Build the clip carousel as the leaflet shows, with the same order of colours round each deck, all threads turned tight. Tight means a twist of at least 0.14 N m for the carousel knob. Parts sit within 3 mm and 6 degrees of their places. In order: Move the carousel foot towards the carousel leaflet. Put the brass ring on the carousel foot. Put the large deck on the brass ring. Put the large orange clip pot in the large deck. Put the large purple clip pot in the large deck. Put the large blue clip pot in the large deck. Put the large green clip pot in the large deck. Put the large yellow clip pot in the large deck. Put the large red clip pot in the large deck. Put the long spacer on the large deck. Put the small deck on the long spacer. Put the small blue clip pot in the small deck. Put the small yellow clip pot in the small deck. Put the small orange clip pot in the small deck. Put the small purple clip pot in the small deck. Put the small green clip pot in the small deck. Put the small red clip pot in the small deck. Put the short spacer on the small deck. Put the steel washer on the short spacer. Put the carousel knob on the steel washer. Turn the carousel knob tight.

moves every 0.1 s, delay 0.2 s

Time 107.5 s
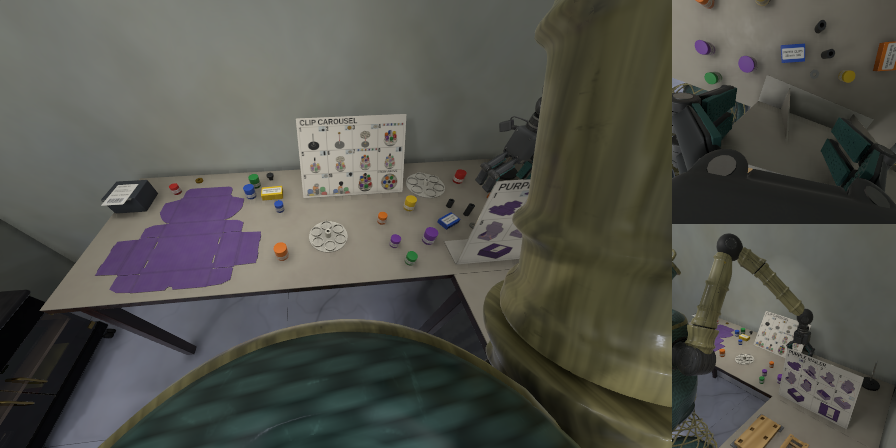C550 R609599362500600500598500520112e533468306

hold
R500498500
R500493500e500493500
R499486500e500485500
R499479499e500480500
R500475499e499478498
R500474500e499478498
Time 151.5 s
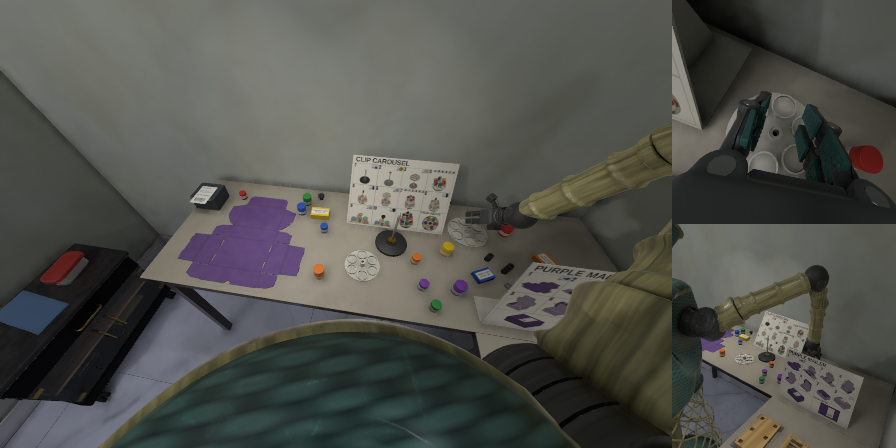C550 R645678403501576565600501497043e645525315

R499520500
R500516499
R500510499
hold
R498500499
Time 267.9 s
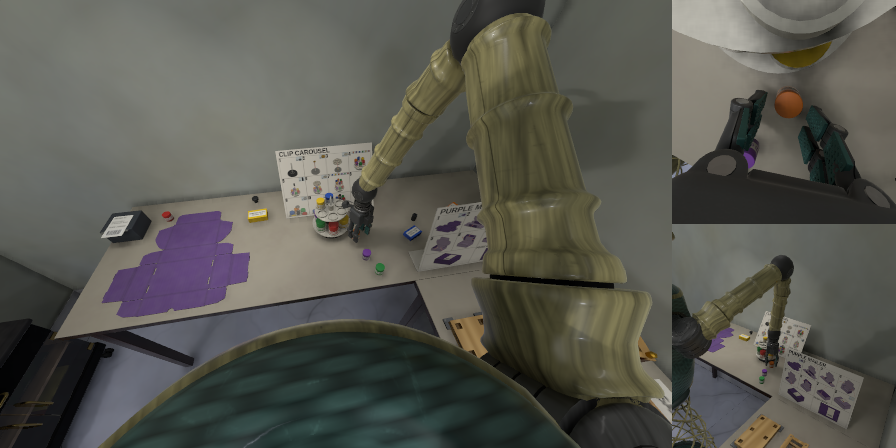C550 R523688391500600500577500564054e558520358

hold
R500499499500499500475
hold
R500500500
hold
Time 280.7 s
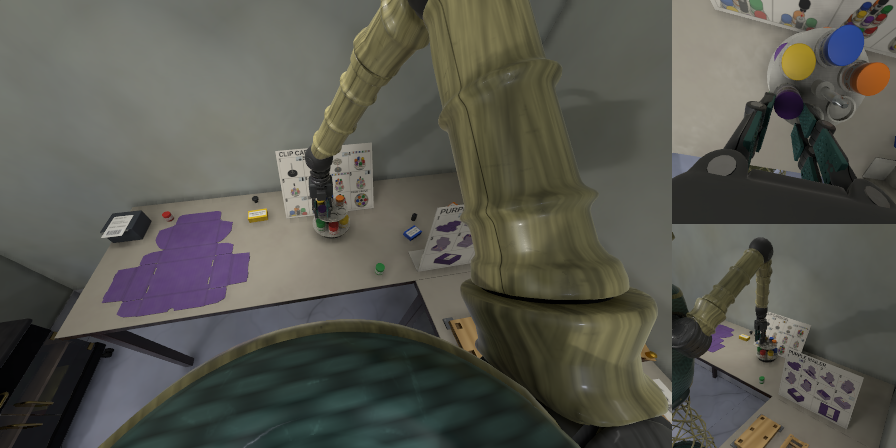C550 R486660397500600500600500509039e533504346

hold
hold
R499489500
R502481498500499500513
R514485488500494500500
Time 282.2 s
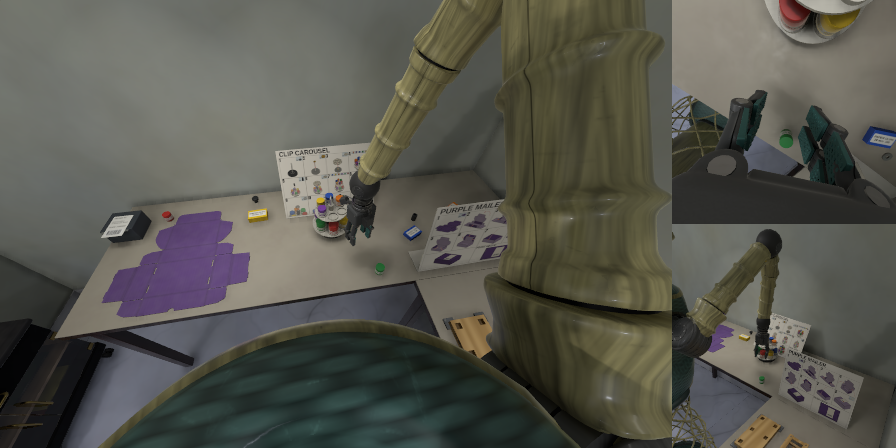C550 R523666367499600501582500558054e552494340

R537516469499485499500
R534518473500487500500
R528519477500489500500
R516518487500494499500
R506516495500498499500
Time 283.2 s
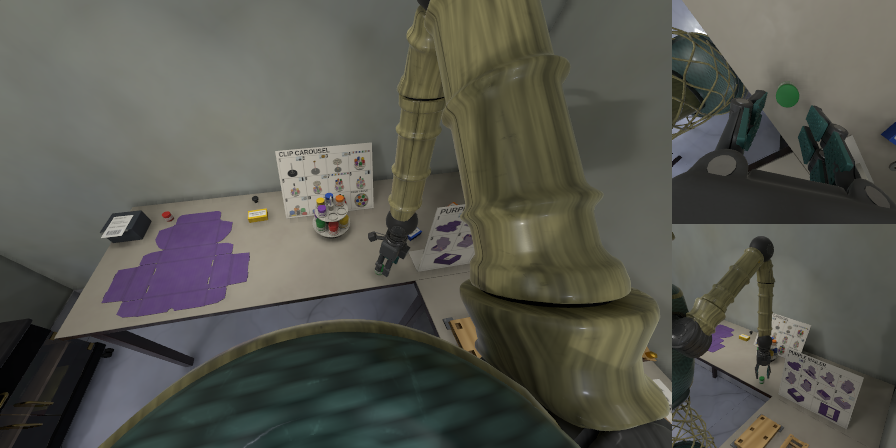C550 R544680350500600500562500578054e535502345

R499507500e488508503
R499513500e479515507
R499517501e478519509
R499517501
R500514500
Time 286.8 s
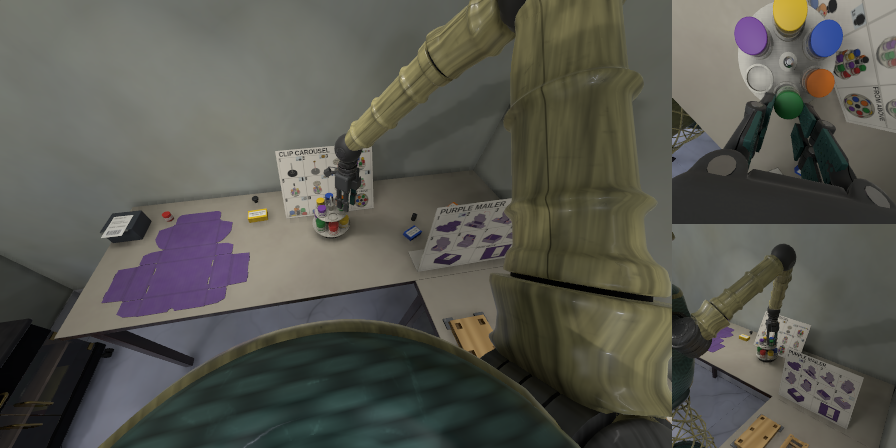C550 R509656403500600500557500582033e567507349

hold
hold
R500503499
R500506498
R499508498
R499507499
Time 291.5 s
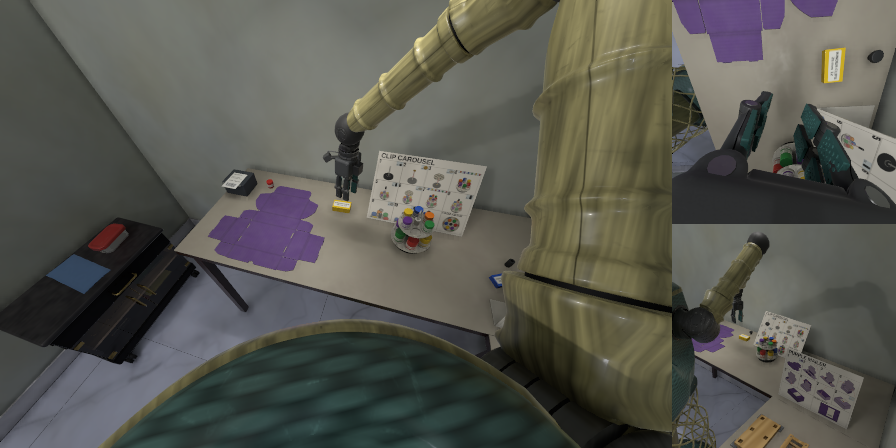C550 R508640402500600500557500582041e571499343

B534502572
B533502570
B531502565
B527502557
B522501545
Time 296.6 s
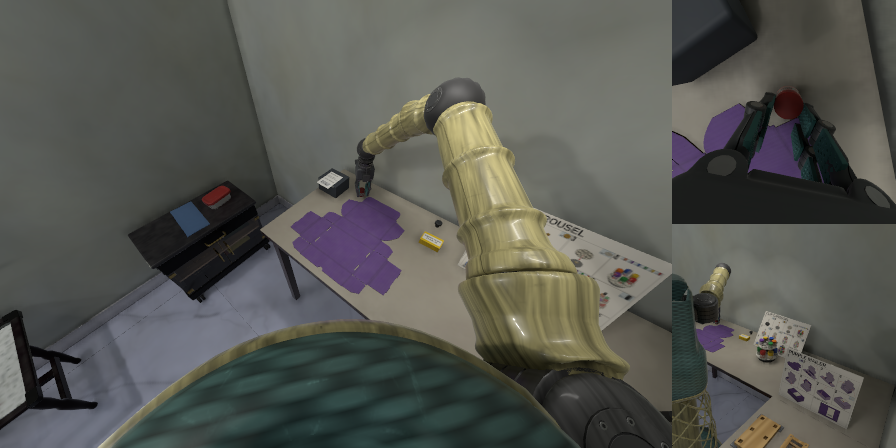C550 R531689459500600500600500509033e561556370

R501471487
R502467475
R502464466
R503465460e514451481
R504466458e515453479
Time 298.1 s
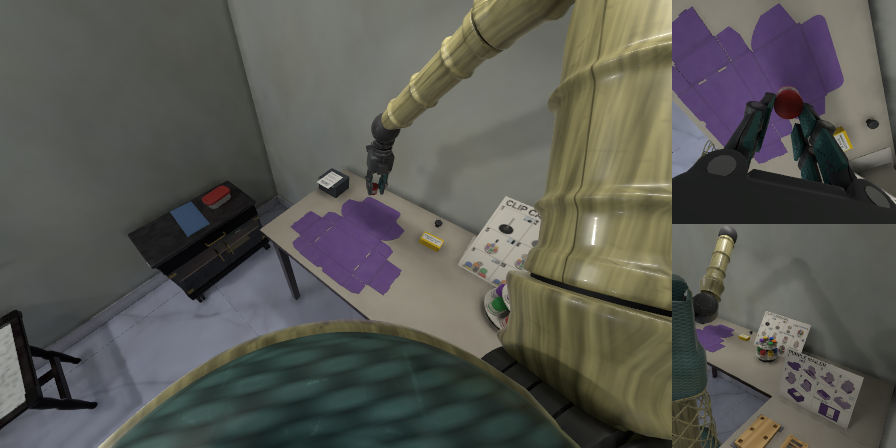C550 R536641408500600501600500509033e574494337

R501496483
R501501492
R500500498
hold
hold
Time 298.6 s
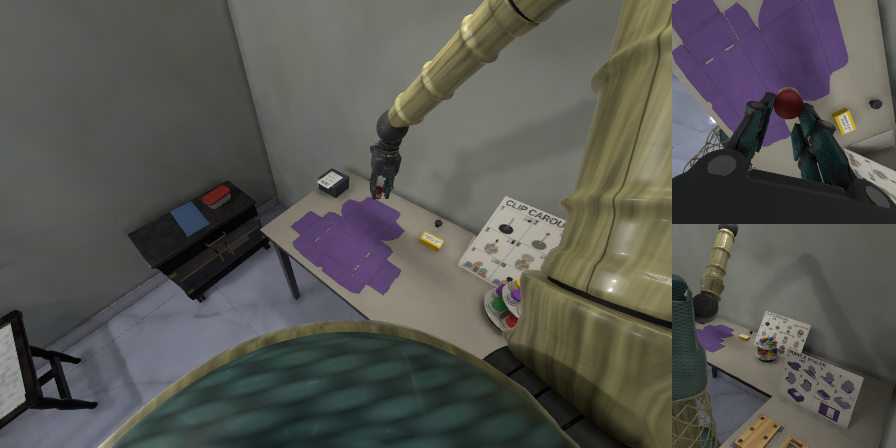C550 R538635396500600500600500509033e576485329

hold
B500500495
B500500485
R500500499 B500500474
R502500499 B500500463
B500500454
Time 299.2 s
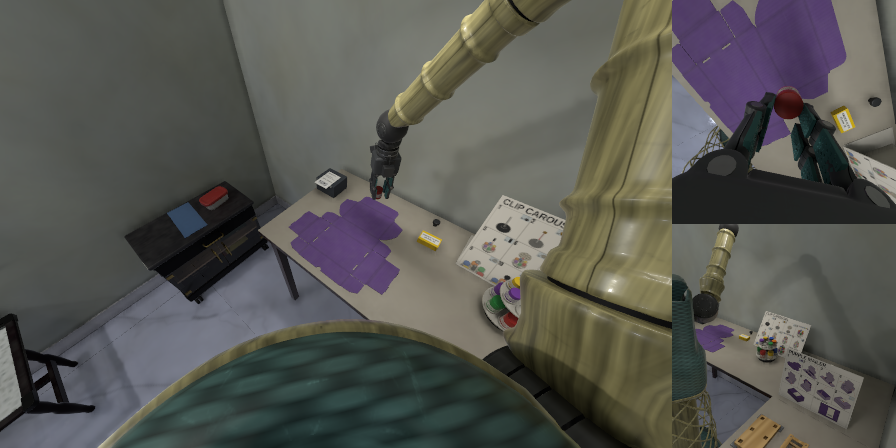C550 R538635396500600500600500509033e577485328

R501499499 B500500445
R501499499 B500500438
B500500432
B500500428
B500500424
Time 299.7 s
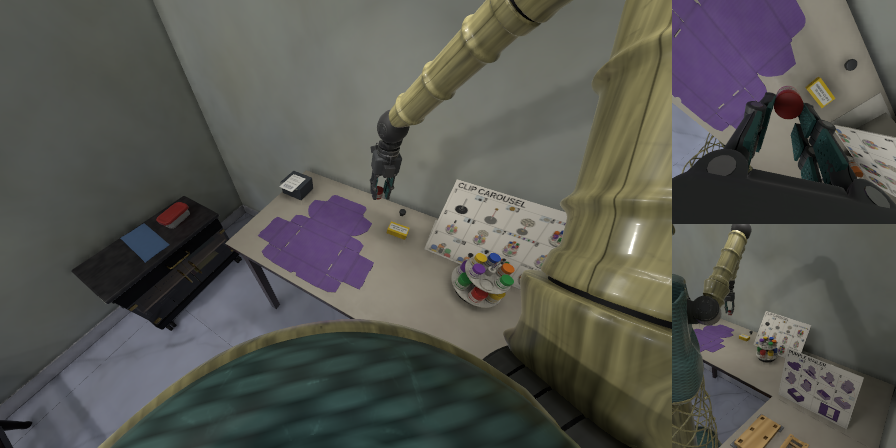C550 R538635396500600500600500509033e576485329

B500500422
R500499499 B500500422
B500500423
B500500425
B500500430
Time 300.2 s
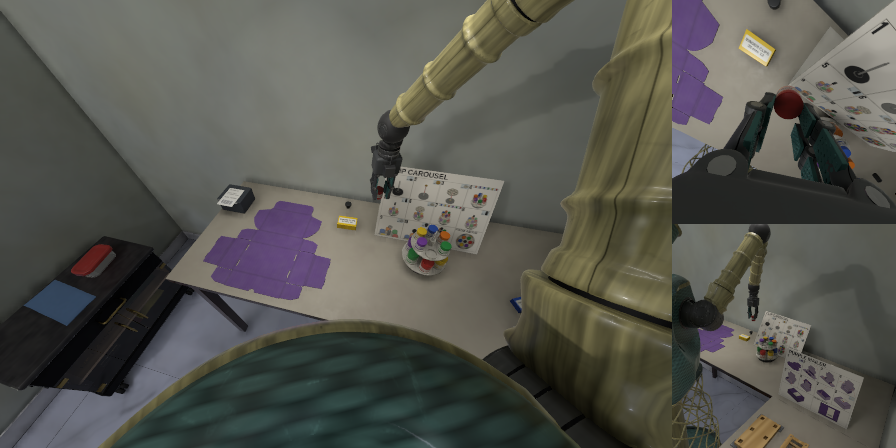C550 R538635396500600500600500509033e576485329

B500500436
B500500444
R498500500 B500500452
B500500461
B500500471
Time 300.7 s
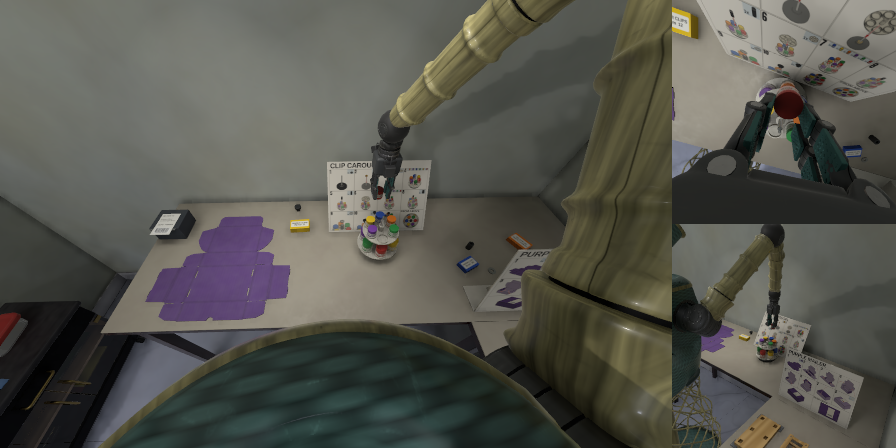C550 R538635396500600500600500509033e576485329

B500500481
R498499500
R497499500
hold
R499500500
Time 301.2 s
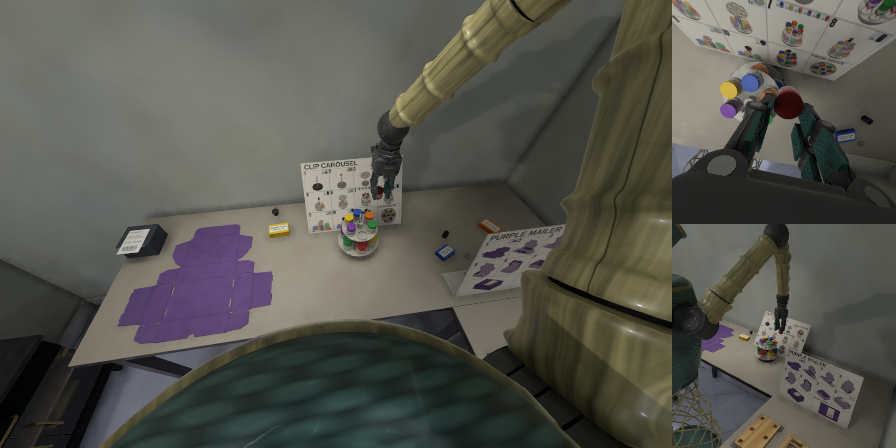C550 R538635396500600500600500509033e576485329

hold
hold
hold
hold
R498492497
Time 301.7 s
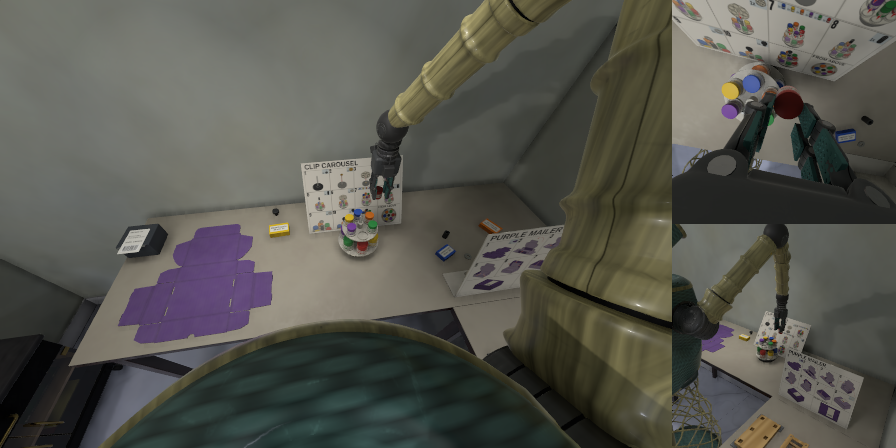C550 R537635396500600500600500509033e576485329

R497486493
R492489482500499500500
R486498471500498500500
R482508465500497500500
R481516463
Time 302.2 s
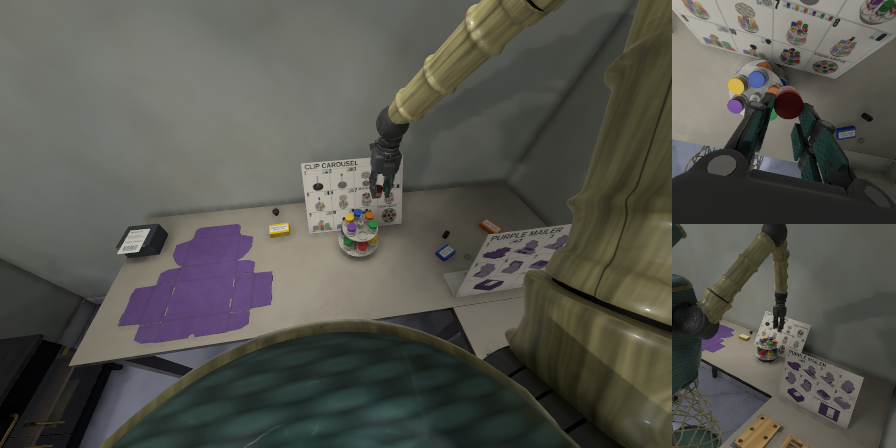C550 R535631391500600500599500510033e573481324

R483521465499498500500
R486524470500498500500
R489528477500498500500e478507512
R492530483
R495527490
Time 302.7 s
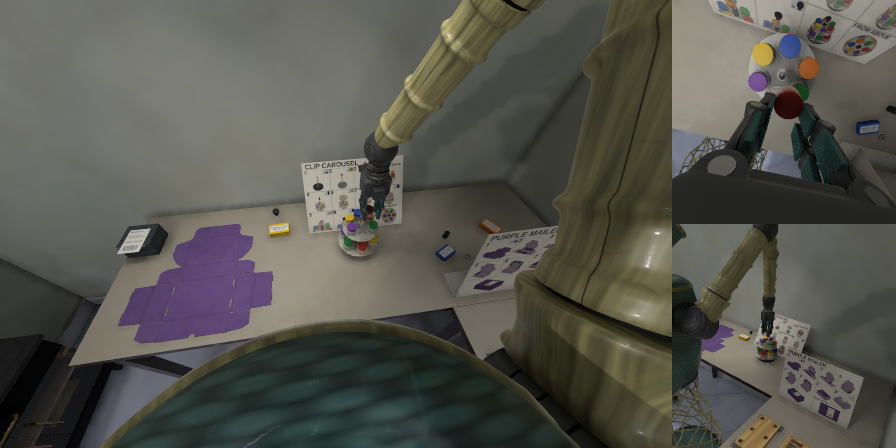C550 R527640374500600500599500514033e562479324

R498523496
R500517499
R500512500
R500507500
hold
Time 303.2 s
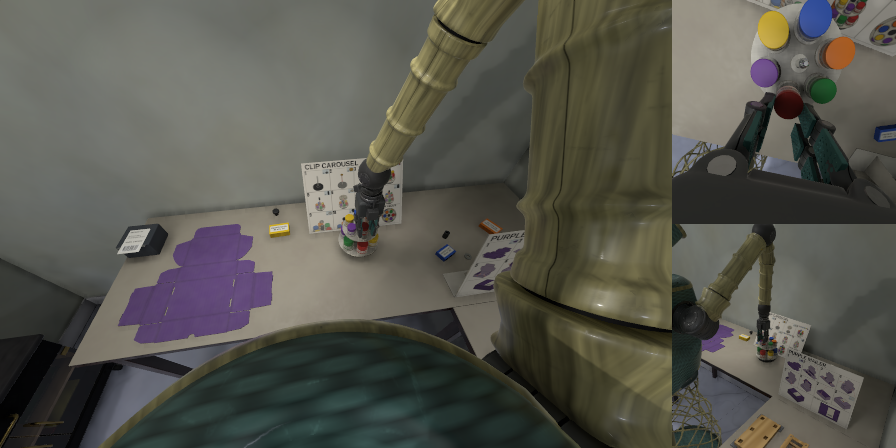C550 R525655369500600500599500515033e552486333

hold
hold
hold
R500503500
R501506500
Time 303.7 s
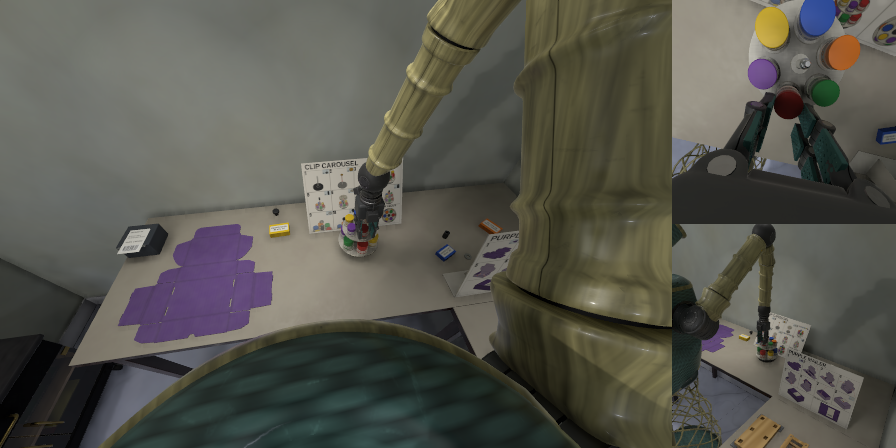C550 R524656369500600500599500515033e552487334

R501508500
R500507500
R499504499
hold
hold
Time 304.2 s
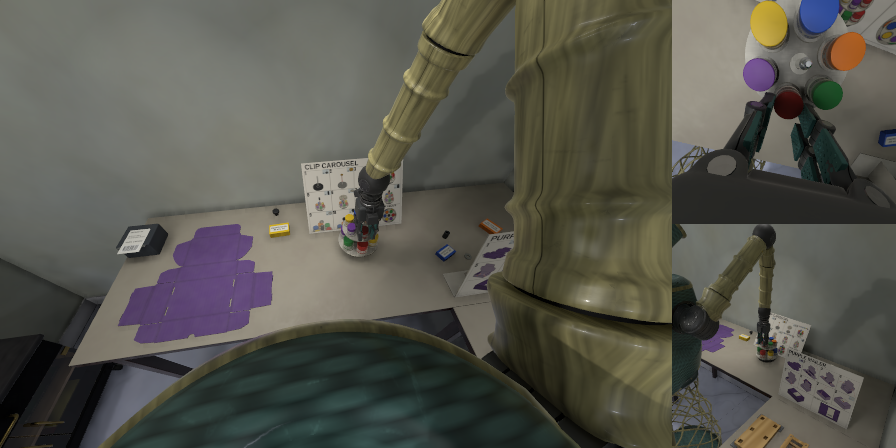C550 R525659369500600500599500515033e550489336

hold
R500500500500500500510
R500500500500500500508
hold
hold
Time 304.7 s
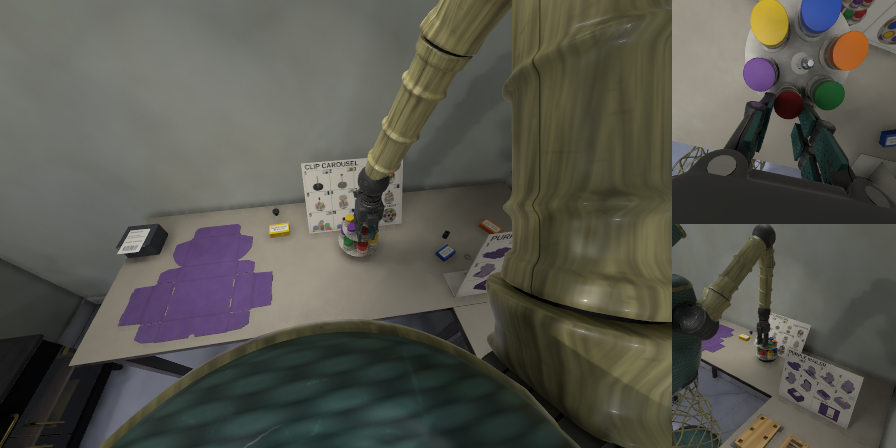C550 R525660369500600500599500515042e550489336

hold
hold
R500490500
R502480501
R516478504
R531484508
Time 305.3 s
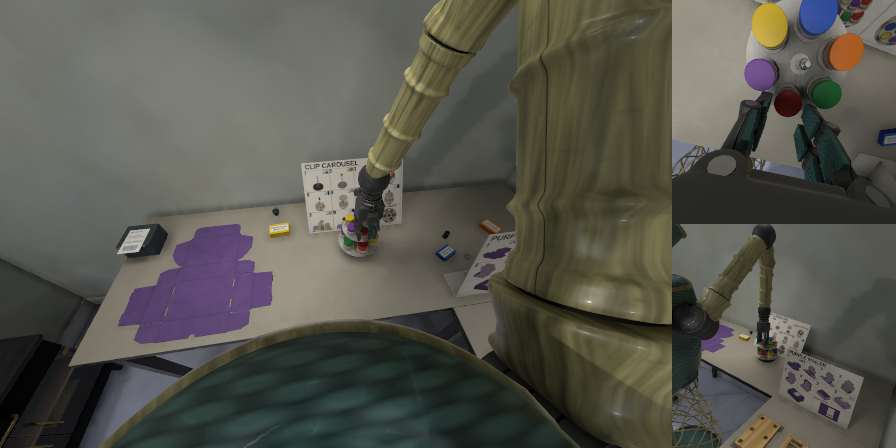C550 R525655369500600500599500515041e553486333

R544495512500501500500e544501496
R550504515e545508501
R552510515
R552512514500501500500
R551512514
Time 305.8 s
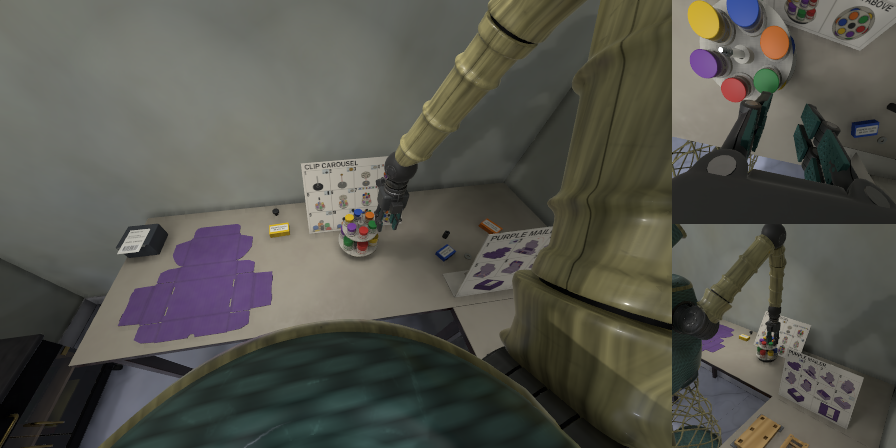C550 R548653376500600500599500514041e575487331

R551512514500501499500
R552513515500501499500
R551513515e539518499
R551512514e539519497
R551512514501501499500e537519496
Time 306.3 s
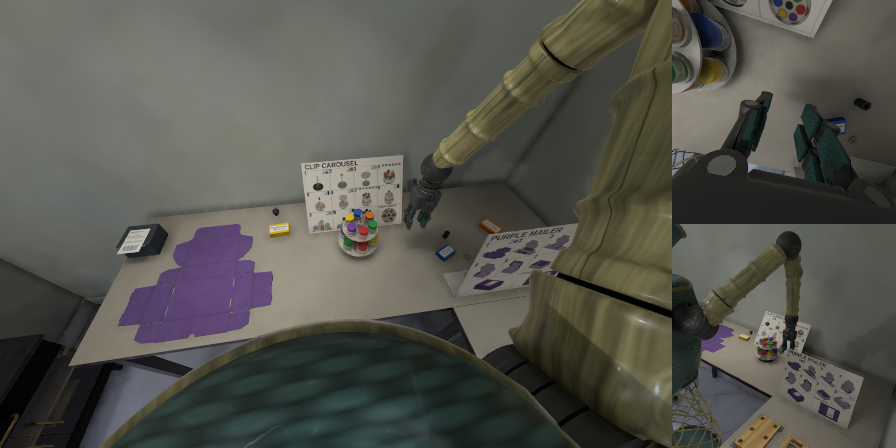C550 R574660383499600499599501512041e593494332

R550513514e535520496
R549513514500501500500e533521496
R547514513500501500500e529522497
R543516512e526523498
R536520510501501499500e521524502
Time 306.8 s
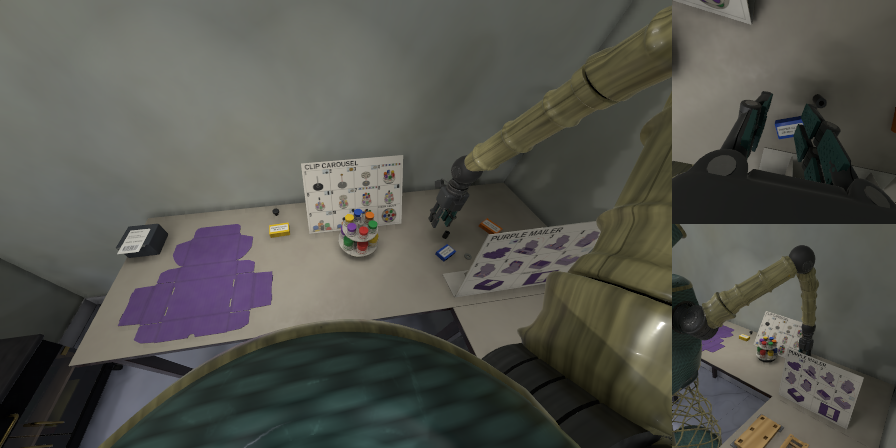C550 R605668391499600499599501511041e619509328

R528523508e516524505
R515522505
R504518501
R499509500
R499502500
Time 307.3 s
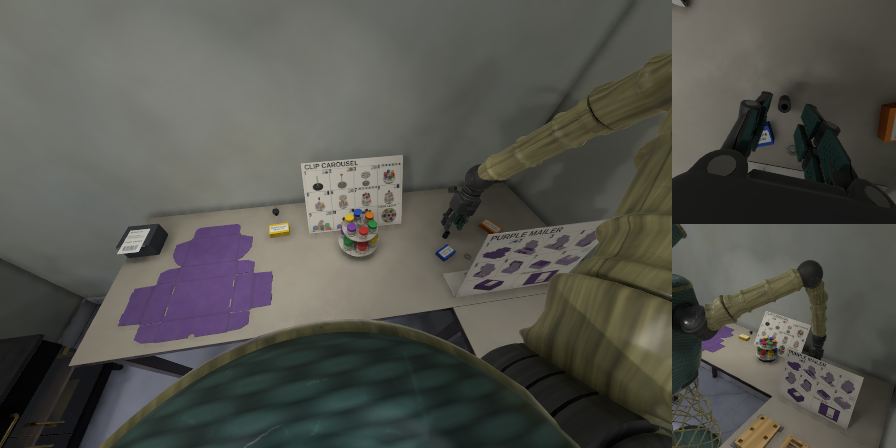C550 R617680395499600500600501510041e626520331

hold
hold
hold
hold
hold
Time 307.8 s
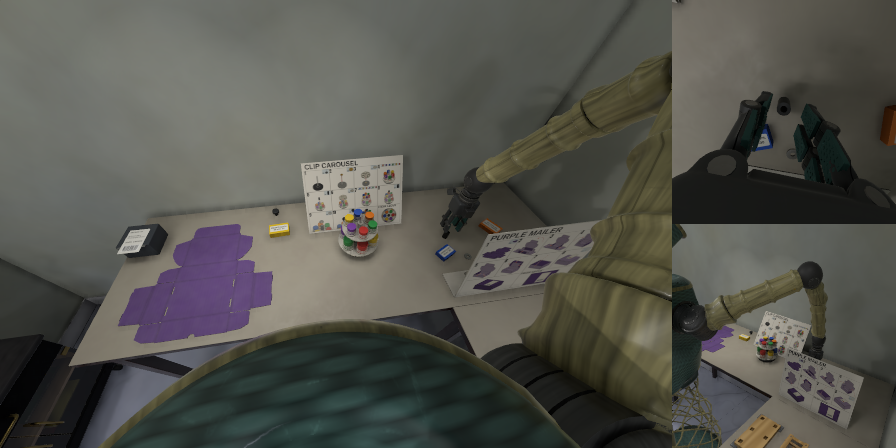C550 R618680395500600500600500510041e626521331

R499498499
hold
hold
R499499500
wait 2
R499508500
R500516500
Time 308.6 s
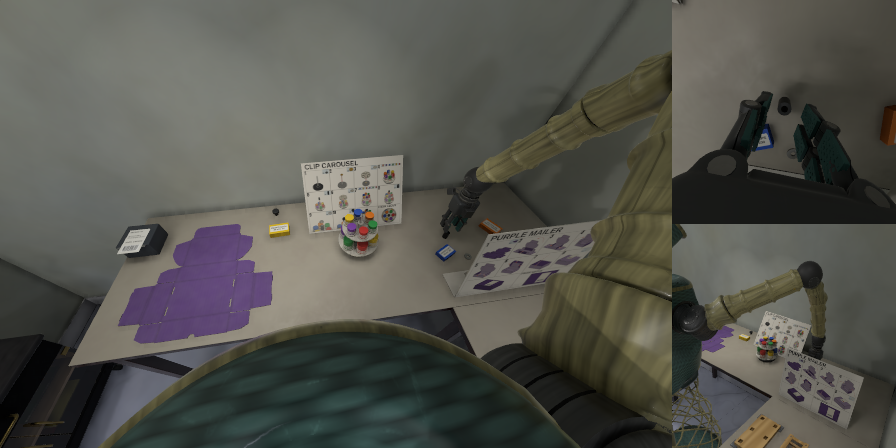C550 R617680395500600500600500510041e626520331

R500521499
R500520500
R499516500
R499510499
R500504499
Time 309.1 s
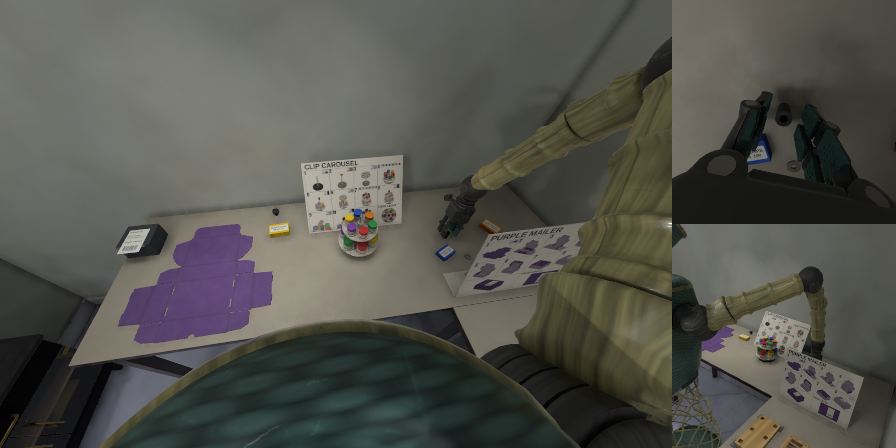C550 R617689395500600500600500510041e625526335

hold
hold
R499500500500500500473
hold
hold
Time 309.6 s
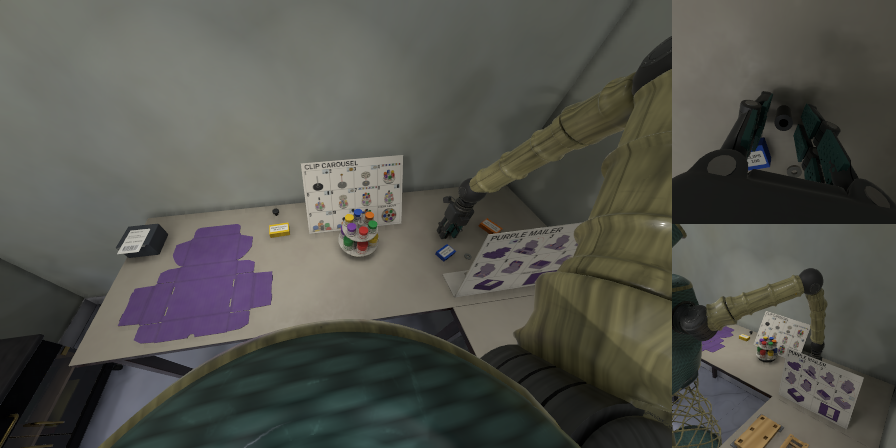C550 R618691395500600500600500510041e625528337

hold
hold
hold
R499490499
R497480499
R485474499e494480493
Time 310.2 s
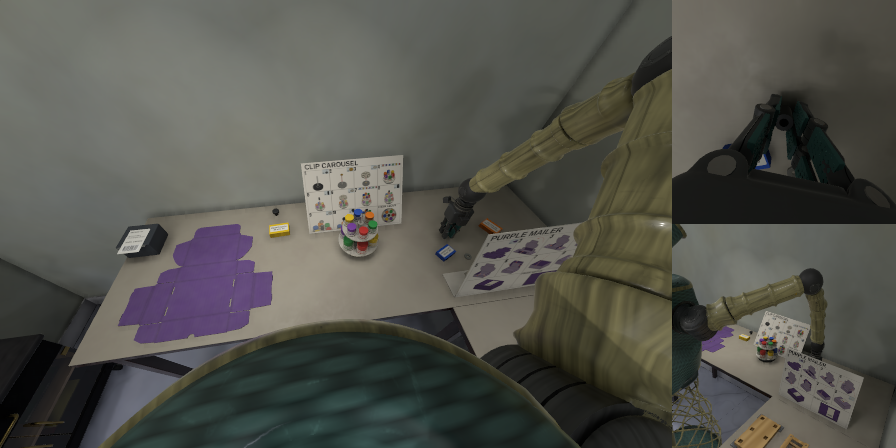C550 R618691395500600500600500510019e625529337

R472472498500499500500e485477497
R461473498e476474501
R455474497499499500500e473475502
R454475496499498500500e471476503
R453475497e471476501
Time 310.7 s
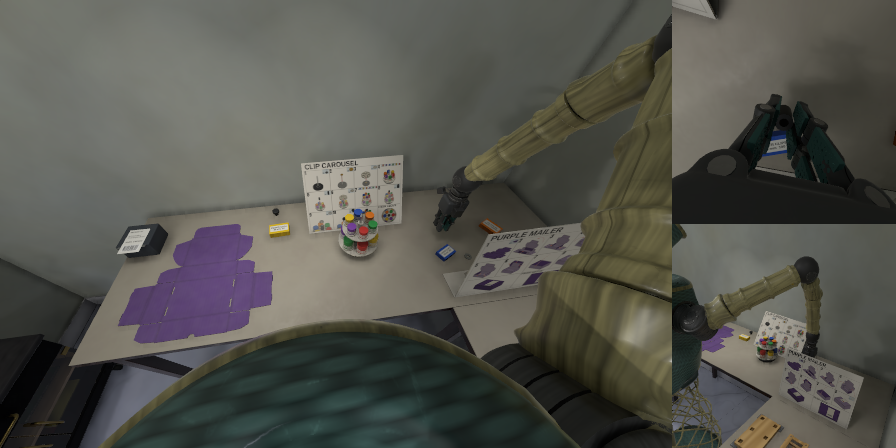C550 R604677394500600501599500511019e618517335

R453476497500499500500e472479501
R453476497500498500500e472479499
R454476497
R454476496499498501500
R453476497
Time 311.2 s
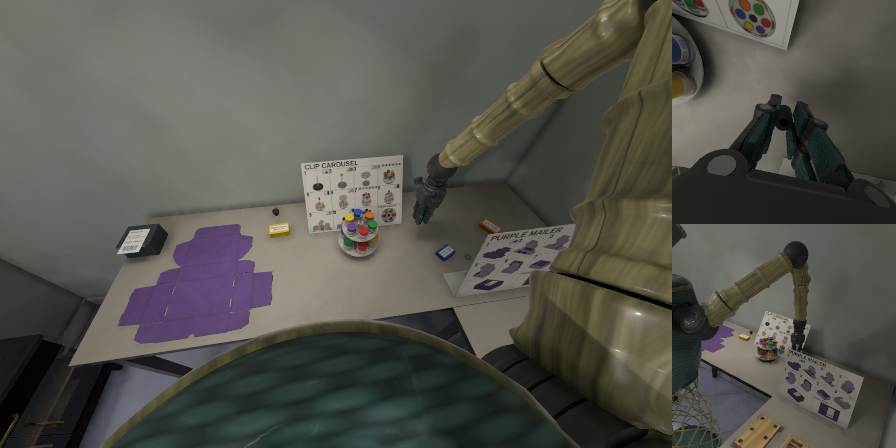C550 R576663393501600501599499514019e598501335

R454476497500498500500
R454476497
R453475497500499500500e478485494
R453476497500498501500e480487494
R454477497e478487494
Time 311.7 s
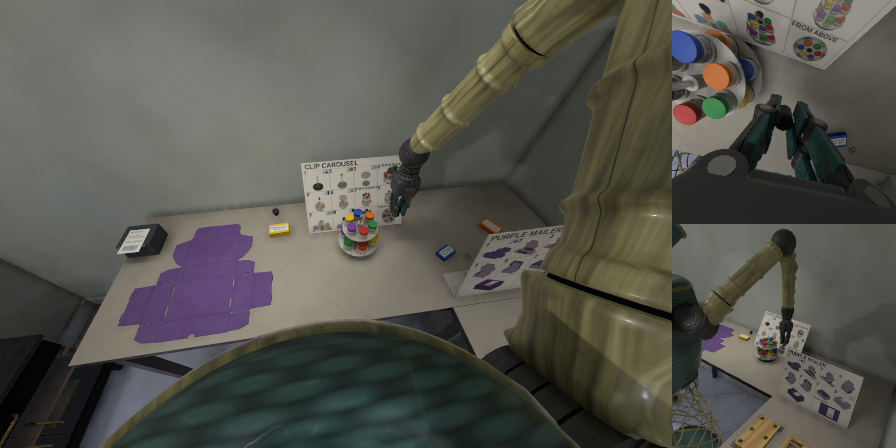C550 R551649391501600500599499517019e582491333

R455478497499499501500
R455479497499499500500
R460484497500498500500
R466492498
R480503499
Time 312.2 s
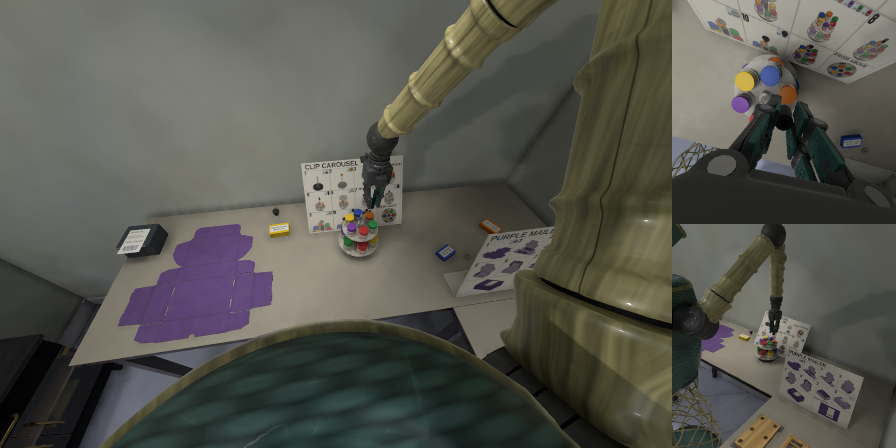C550 R528639390500600500598500519019e571486330

R494511500
R500509500
hold
hold
hold
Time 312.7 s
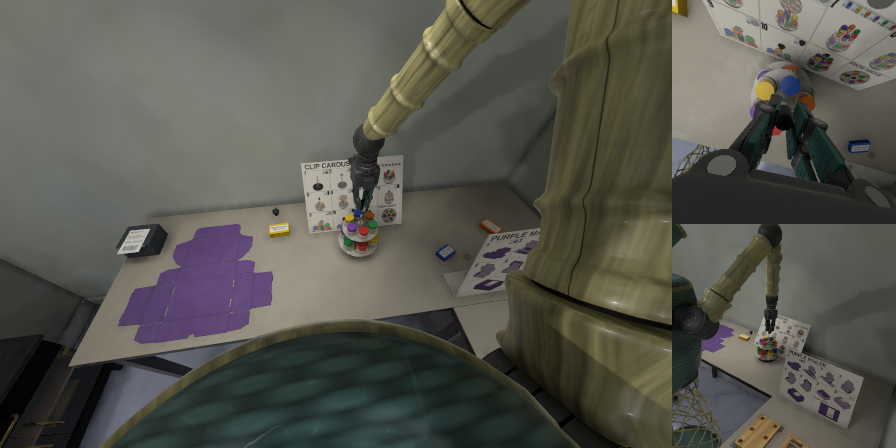C550 R521641389500600500598500520019e563486332

hold
hold
R500500500
hold
R500501500
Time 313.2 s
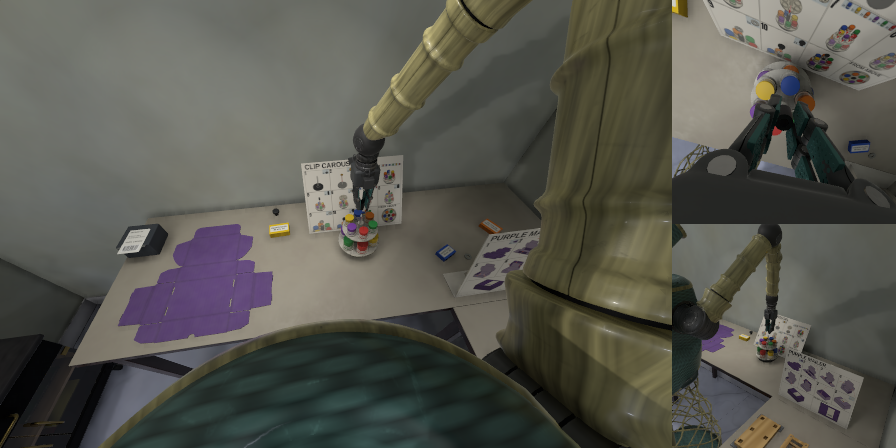C550 R521641389500600500598500520019e563486332

hold
hold
hold
R502503493
R503507488
R502509490
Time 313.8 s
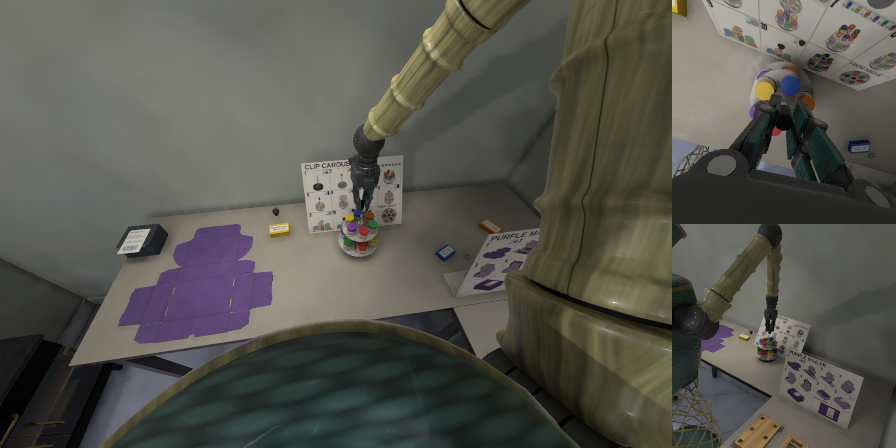C550 R521641389500600500598500520019e563486332

R501509496e501505505
R500510499e501506506
R500510499e497506506
R500510499e496505506
R499510500e495506506
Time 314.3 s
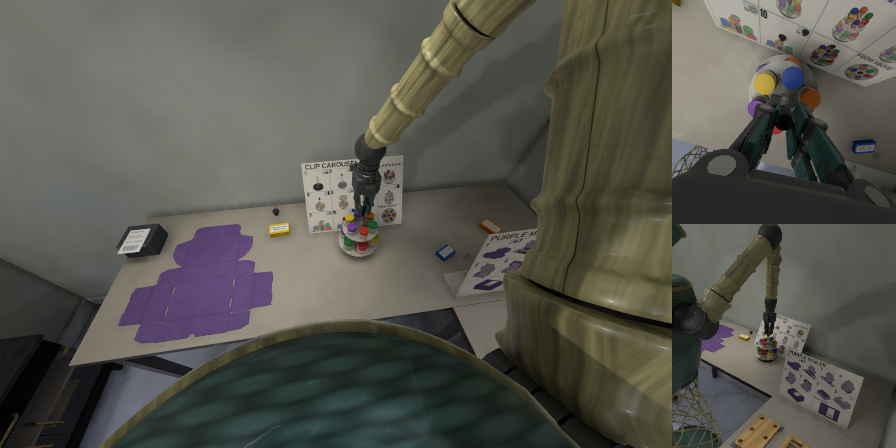C550 R522646386500600500598500520019e562488334

R500517500
R500519500
R500516500
R500510500
hold
